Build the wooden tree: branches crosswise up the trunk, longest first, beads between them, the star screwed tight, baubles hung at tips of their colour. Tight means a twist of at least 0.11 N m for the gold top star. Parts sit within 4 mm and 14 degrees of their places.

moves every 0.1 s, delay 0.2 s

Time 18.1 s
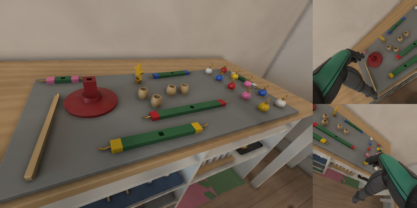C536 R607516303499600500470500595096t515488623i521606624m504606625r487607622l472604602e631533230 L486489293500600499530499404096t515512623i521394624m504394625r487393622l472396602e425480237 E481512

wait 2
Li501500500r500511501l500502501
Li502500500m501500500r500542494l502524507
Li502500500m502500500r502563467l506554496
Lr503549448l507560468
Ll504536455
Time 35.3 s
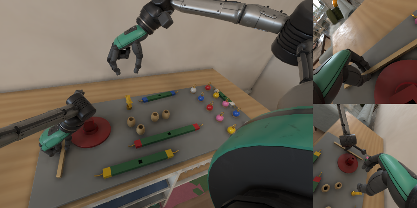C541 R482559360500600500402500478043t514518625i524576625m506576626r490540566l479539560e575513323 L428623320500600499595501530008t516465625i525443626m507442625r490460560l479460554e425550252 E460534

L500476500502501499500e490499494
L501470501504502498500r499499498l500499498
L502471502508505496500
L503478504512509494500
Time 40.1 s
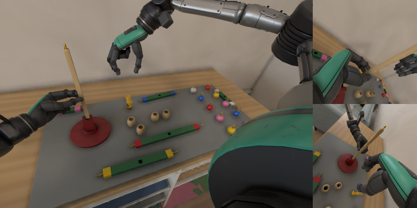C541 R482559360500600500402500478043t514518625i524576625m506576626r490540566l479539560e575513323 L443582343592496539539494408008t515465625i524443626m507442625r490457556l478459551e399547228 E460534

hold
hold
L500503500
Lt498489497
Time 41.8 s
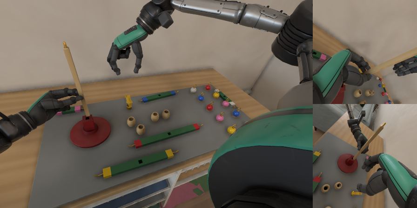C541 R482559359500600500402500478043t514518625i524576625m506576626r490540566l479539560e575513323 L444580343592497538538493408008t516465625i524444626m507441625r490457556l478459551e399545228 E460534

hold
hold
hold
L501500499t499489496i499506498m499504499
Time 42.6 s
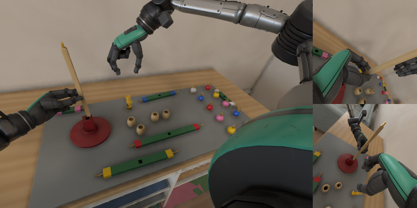C541 R482559360500600500402500478043t514518625i524576625m506576626r490540566l479539560e575513323 L444581343592498538538488408008t515465625i524444626m506441626r490457556l478459551e398543228 E460534

L500507500
L500507499
hold
hold
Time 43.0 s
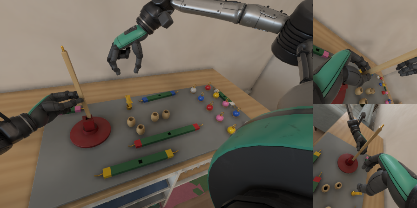C541 R482559360500600500402500478043t514518625i524576625m506576626r490540566l479539560e575513323 L443583343592497538537488408008t516465625i525444626m506440626r490457556l478459551e399546229 E460534

hold
L500503500
L500502500
L502498499499500501500m500506497
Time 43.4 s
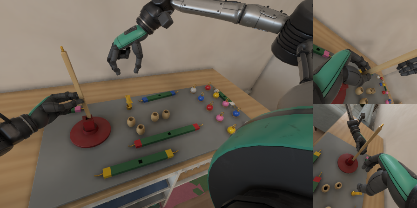C541 R482559360500600500402500478043t514518625i524576625m506576626r490540566l479539560e575513323 L443584343592497538537488408008t516465625i525444626m506440626r490457556l478459551e399546229 E460534

L503494499498500501500
L501492500496498502500
L499494500494497502500
L499497499
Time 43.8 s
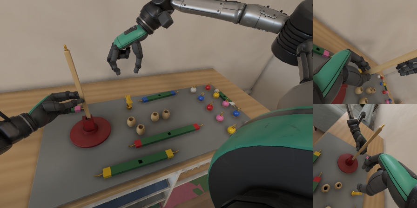C541 R482559359500600500402500478043t514518625i524576625m506576626r490540566l479539560e575513323 L444582343592499538538487408008t515465625i524444626m507441626r490457556l478459551e399545228 E460534

L499499500498500501500
hold
hold
L501499499501499498500
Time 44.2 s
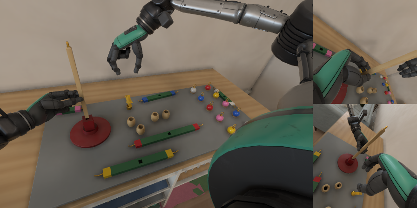C541 R482559360500600500402500478043t514518625i524576625m506576626r490540566l479539560e575513323 L443581343591503540540483410008t515465625i524444626m507441626r490457556l478459551e398542227 E460534

L501500499503499497500
L500504499
L500508500
L500509500e502503503
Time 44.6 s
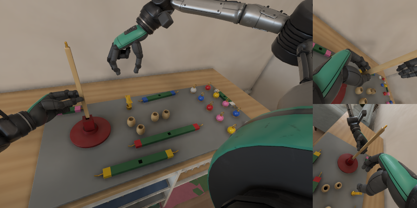C541 R482559360500600500402500478043t514518625i524576625m506576626r490540566l479539560e575513323 L444582343591500541540484410008t515465625i524444626m507441626r490457556l478459551e398543227 E460534

L500508500e502502503
hold
L501505499499500500500
hold
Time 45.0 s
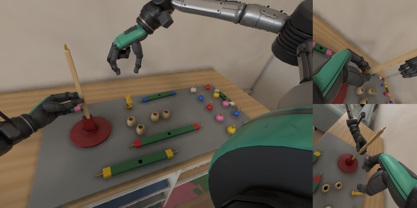C541 R482559360500600500402500478043t514518625i524576625m506576626r490540566l479539560e575513323 L443584343591499541540484410008t516465625i525444626m507441625r490457556l478459551e398545228 E460534

L500504500
hold
L501503499
L502499499500500500500
L502495499500501500500
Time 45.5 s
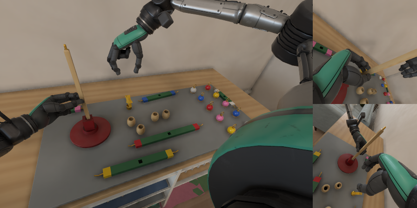C541 R482559360500600500402500478043t514518625i524576625m506576626r490540566l479539560e575513323 L443584343591499541540484410008t516465625i525444626m507441625r490457556l478459551e398545228 E460534

L501494500
L499494500499499501500
hold
hold
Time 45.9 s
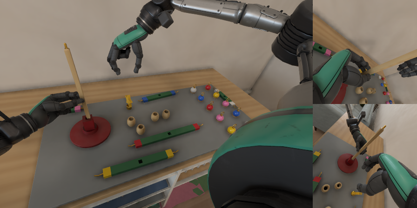C541 R482559359500600500402500478043t514518625i524576625m506576626r490540566l479539560e575513323 L444583343591499540540484410008t515465625i524444626m507441625r490457556l478459551e398544227 E460534

hold
hold
L499500501
L498500501500499499500
L497502500
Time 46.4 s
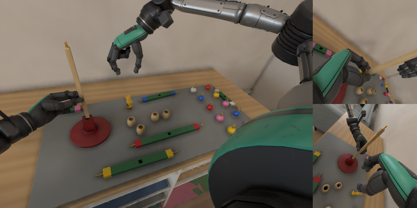C541 R482559359500600500402500478043t514518625i524576625m506576626r490540566l479539560e575513323 L444582343591500542541484410008t515465625i524444626m507441625r490457556l478459551e398544227 E460534

L498505500499499500500
L499507500
L500508500t501490497
L500508500
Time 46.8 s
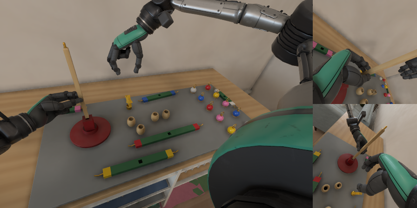C541 R482559359500600500402500478043t514518625i524576625m506576626r490540566l479539560e575513323 L443583343590500543542483411008t515465625i524444626m507441625r490457556l478459551e398544227 E460534

L500506500
hold
hold
hold
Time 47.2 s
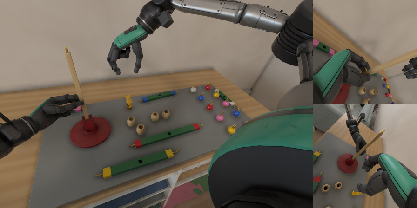C541 R482559359500600500402500478043t514518625i524576625m506576626r490540566l479539560e575513323 L443587343590500543542483411008t515465625i524444626m507441625r490457556l478459551e399546227 E460534

L501506500
L501513500501500500500
L501519499
L500520499
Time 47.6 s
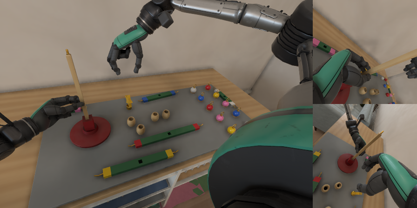C541 R482559359500600500402500478043t514518625i524576625m506576626r490540566l479539560e575513323 L443589343590500543542483411008t515465625i524444626m507441625r490457556l478459551e399547228 E460534

L500517499
L500510500
L500504500501499500500
hold
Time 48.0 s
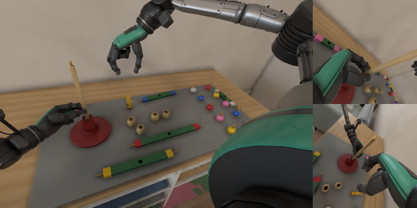C541 R482559359500600500402500478043t514518625i524576625m506576626r490540566l479539560e575513323 L443596343590499543542483411008t515465625i524444626m507441625r490457556l478459551e401552229 E460534

hold
hold
R501501500
R504503501500502499500
